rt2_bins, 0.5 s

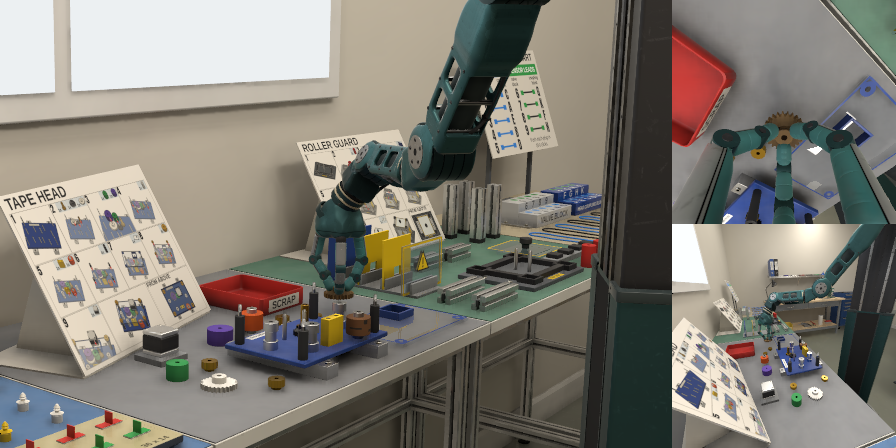R 337 -446 908, 0 0 -100, -92 40 0, 17, tips 0 -17 152, 15 8 152, -14 8 152. Base. Camera 201 1552 1401, 7 -98 -19, -100 -8 3

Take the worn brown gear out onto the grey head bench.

0 128 128 103 128 128 128 251 128 128 128 128 128 128 128 128 128 128 128 128
